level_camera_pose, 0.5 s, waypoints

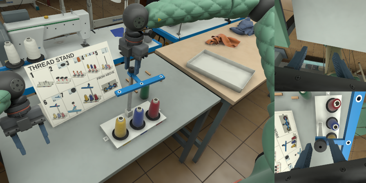R 12 442 630, 0 100 0, 75 0 -66, 41. L -291 563 337, 26 90 -35, 81 0 59, 63. Base. Camera 745, 5 67 74, 100 -8 0
R503611408500600500575500434041 L427641334526590465581500559063 B500500500

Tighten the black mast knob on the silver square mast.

R503611407500600500593500537041
